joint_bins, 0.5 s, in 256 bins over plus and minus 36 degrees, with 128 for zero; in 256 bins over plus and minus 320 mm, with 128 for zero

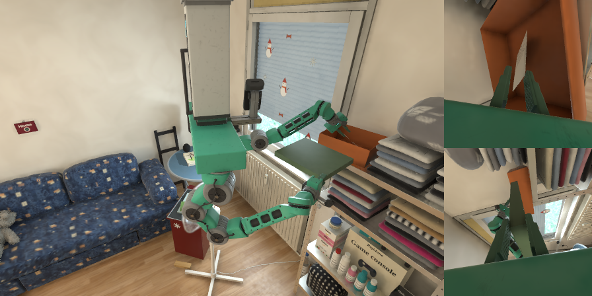R joints 20 -41 65 103 -132 75 21, 490 -199 1541, 80 60 1, 0 1 -100, 29. L joints -10 63 28 34 149 92 -114, 802 105 1592, 74 -8 -67, -66 7 -74, 25. Torso joints 618. Base. Camera -112 -983 2196, 14 86 -49, 99 -17 -2

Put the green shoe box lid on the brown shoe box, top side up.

128 128 128 128 128 128 128 0 127 127 154 134 109 169 109 61 128 128 128 128
